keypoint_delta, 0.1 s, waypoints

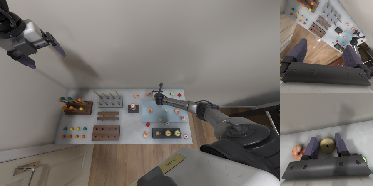R 160 903 362, 0 74 67, 100 0 1, 44. L -333 289 251, 0 100 0, 86 0 50, 94. Base. Head -30 69. Camera 926, 0 93 36, 100 0 0

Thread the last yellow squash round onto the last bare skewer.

R501500500504500500494500500 L500500500 B500500500 E504498
